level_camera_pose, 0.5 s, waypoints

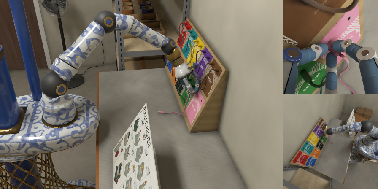R 251 785 1157, 51 79 -34, -85 39 -36, 9, tips 0 -14 146, 15 3 147, -7 5 146. Base. Camera 963, 0 57 82, 100 1 0
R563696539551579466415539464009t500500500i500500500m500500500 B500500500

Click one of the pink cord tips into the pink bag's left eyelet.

R564697540551579466415539464000i486499494m513498493 B501500500
